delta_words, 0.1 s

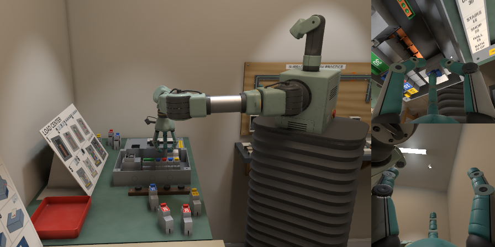R 443 259 1512, -7 -99 -13, -51 -8 85, 142, tips 0 -82 147, 71 41 147, -71 41 147. L -86 514 1332, 1 100 1, -6 0 100, 33, tips 0 25 146, 22 -13 146, -19 -12 143. Base. Camera 604, 0 29 96, 100 -1 0

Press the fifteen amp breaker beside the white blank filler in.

R left 2 away 1 tipaway 0t500500500i500500500m500500500 L left 3 down 13 tipleft 1 open 4t500500500i500500500m496499506 B500500500
